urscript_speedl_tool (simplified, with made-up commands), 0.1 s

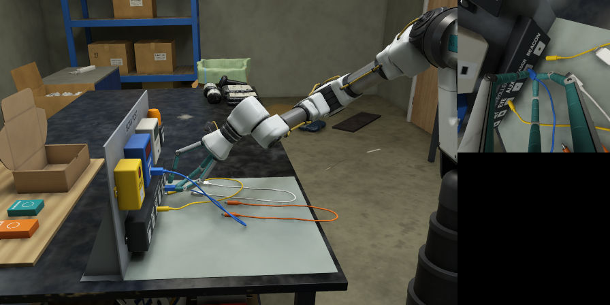R -158 482 1012, -72 69 -1, 69 72 3, 15, tips 0 -18 199, 8 9 200, -7 10 201. Camera 541, -1 36 93, 100 2 0

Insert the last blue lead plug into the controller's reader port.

speedl(in_tool([0.000, 0.000, 0.000, 0.00, 0.00, 0.00]), a=5)
rq_move(255)
set_thumb([0.000, 0.000, 0.000])
set_index([0.000, 0.000, 0.000])
set_middle([0.000, 0.000, 0.000])
